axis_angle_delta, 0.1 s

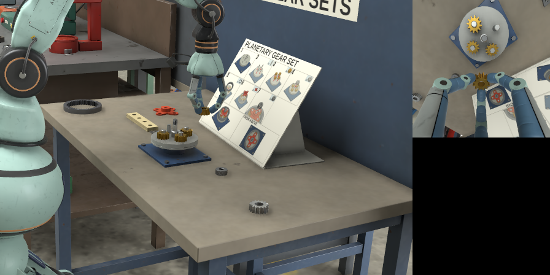R 410 -112 142, 0 -1 -100, 93 37 0, 26, tips 0 -21 146, 18 10 146, -18 11 146. Base. Camera -443 -1565 619, 49 82 -32, 87 -50 5

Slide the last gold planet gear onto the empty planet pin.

position: -2.9 4.5 -0.3; rotation: 0.07 0.09 0.99 4.5; gripper: 1.1; thumb: 0.0 1.1 -0.5; index: -1.4 -0.9 -0.7; middle: 1.3 -0.8 -0.6
